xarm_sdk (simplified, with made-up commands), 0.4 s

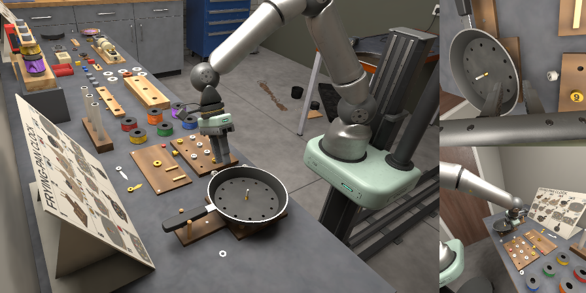R 520 -55 94, 1 49 -87, 0 -87 -49, 30. Camera 915 482 600, -48 -67 -57, -84 54 6
arm.set_servo_cartesian([519.8, -54.5, 93.9, -150.4, -0.5, -0.2])
arm.set_gripper_position(233)

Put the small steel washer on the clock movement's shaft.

arm.set_servo_cartesian([570.6, 25.8, 99.0, -162.7, -0.3, -0.1])
